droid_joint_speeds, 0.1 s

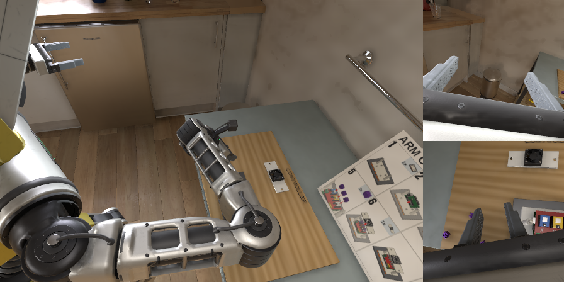R joints 84 40 -94 113 -136 84 91, 518 -162 100, 61 -15 -78, -24 -97 0, 35. L joints -20 23 65 143 -102 65 -18, 339 413 254, 99 -8 -14, -9 -100 -3, 110. Torso joints 341. Base. Camera 112 -441 726, 49 43 -76, 71 -71 5

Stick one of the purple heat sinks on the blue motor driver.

[-0.10, -0.59, 0.05, -0.55, -0.03, 0.49, 0.60, 0.68, 0.00, 0.00, 0.00, 0.01, 0.00, 0.00, 0.01, 0.00, 0.000, 0.000, 0.000, 0.00]
